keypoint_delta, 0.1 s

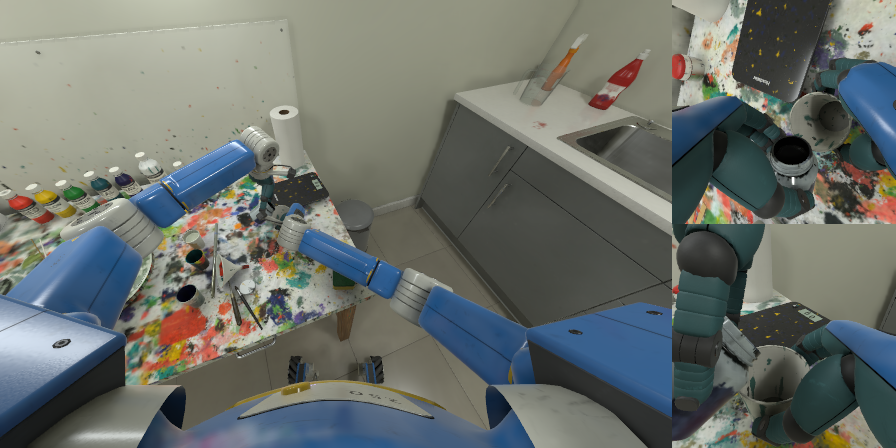R -176 596 483, -57 77 30, 47 0 89, 55, tips 15 12 125, 21 83 125, 4 81 125. L -225 530 467, -20 82 -54, 15 -52 -84, 46, tips 15 -14 125, 21 -75 125, 4 -76 126. Base. Head 0 52. Camera 651, 0 79 61, 100 0 0

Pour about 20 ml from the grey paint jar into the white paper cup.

R501500500507500516491501485t500511499i499493500m500496500 L515507507479490504477478476t501489499i499506500m500504499 B500500500 E500500
